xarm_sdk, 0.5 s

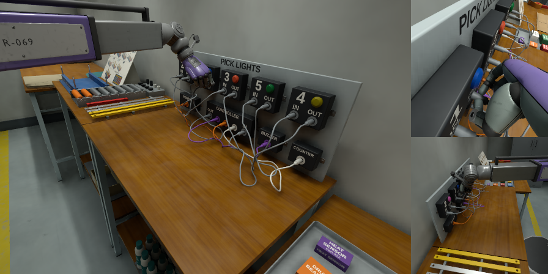R 812 115 178, 43 12 -89, -1 -99 -13, 0, tips 18 36 105, 19 58 104, 7 32 69, -8 28 62, -18 31 54. Base. Camera 233 -510 390, 61 64 -46, 74 -67 6
arm.set_servo_cartesian([812.3, 115.0, 178.0, -171.4, -25.3, -4.5])
arm.set_gripper_position(0)
arm.move_thumb(17.5, 36.2, 105.3)
arm.move_index(19.2, 58.4, 103.9)
arm.move_middle(6.8, 32.1, 68.8)
arm.move_ring(-7.7, 28.3, 62.3)
arm.move_little(-17.6, 30.8, 54.5)
base.move(0.0, 0.0, 0.0)

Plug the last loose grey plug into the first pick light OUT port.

arm.set_servo_cartesian([812.7, 115.1, 177.0, -171.4, -25.3, -4.4])
arm.set_gripper_position(61)
arm.move_thumb(17.6, 29.6, 104.7)
arm.move_index(17.7, 68.4, 105.0)
arm.move_middle(6.8, 34.0, 79.5)
arm.move_ring(-8.7, 29.3, 71.1)
arm.move_little(-17.8, 31.2, 64.8)
base.move(0.1, 0.0, 0.0)
